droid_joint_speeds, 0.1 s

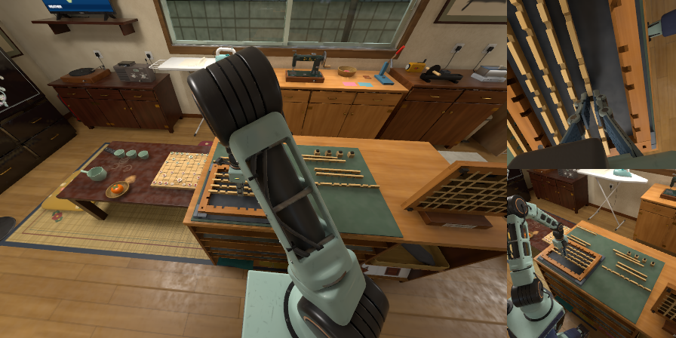R joints -50 39 -24 109 25 37 100, 435 237 57, 0 0 -100, -100 0 0, 9. Torso joints 340. Base. Head 5 48. Camera -1 142 695, 67 6 -74, 9 -100 0

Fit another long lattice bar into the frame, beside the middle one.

[0.02, 0.04, 0.03, 0.01, 0.03, -0.05, -0.02, 1.00, 0.000, 0.000, 0.000, 0.00, 0.00, 0.00]
